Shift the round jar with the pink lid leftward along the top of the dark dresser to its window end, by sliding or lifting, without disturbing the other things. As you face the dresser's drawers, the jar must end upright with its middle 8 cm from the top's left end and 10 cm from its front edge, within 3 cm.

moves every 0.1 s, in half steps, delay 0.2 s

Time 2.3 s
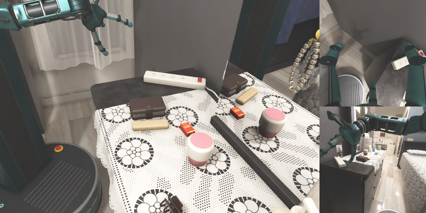C539 R461603489549574547559511420148t500416653i573542653m427542653e380565428

hold
R500498500
Re500508500
Re502518500
Re502526500
Re504530501
Re504536501
Re506540501
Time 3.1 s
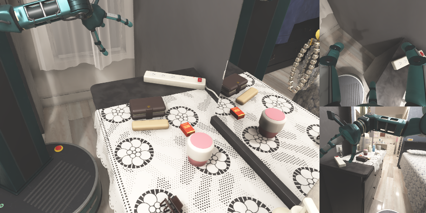C539 R461603489549574547559511420148t500416653i573542653m427542653e380570428

Re508542503
Re510540503
Re510536503
Re510532503
Re508528503
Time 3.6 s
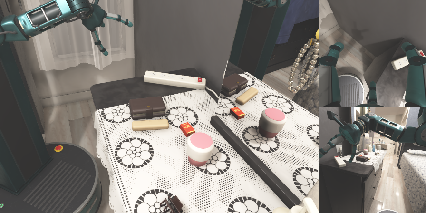C539 R461603489549574547559511420148t500416653i573542653m427542653e382580429

R500502500e506522503
Re504512501
hold
hold
hold
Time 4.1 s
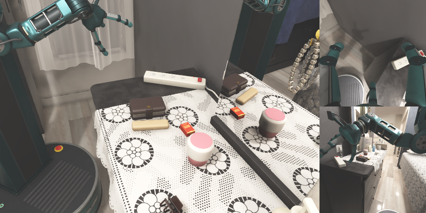C539 R461603489549574547559511420148t500416653i573542653m427542653e384585429

R517502470502508500500t500501500i499500500m501500500
R534502438504518501500t500507500i494497500m506497500
R545504418504526501500t500512500i490494500m510494500
R548504412504530501500t500511500i490494500m510494500
R548504410506532501500t500508500i491495500m509495500
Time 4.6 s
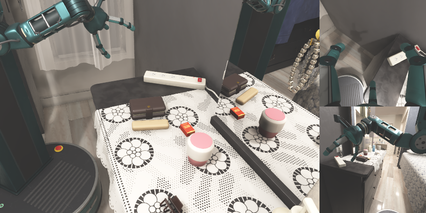C539 R467603478554573543549514414137t500423653i566538653m434538653e383585430

R548504412506534501500t500505500i497498500m503498500
R550502415504536501500t500505500i497498500m503498500
R547502416504536503500t500504500i497498500m503498500
R547504418506536503500t500500499
R545504418506536501500t500501500
